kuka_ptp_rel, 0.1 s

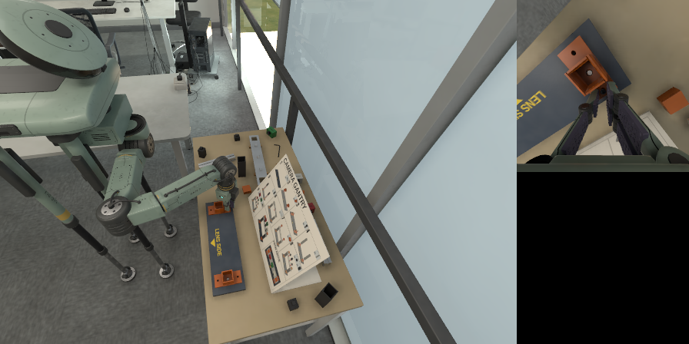R joints 93 95 -85 122 97 -91 63, 575 -209 40, 0 0 -100, 55 84 0, 12. Torso joints 620. Base. Camera 587 -794 939, 12 64 -76, 99 -14 4

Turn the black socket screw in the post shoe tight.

PTP_REL {A1 -0.21, A2 -0.58, A3 0.34, A4 0.06, A5 -0.28, A6 -0.61, A7 -11.26}
GRIP(22.7)
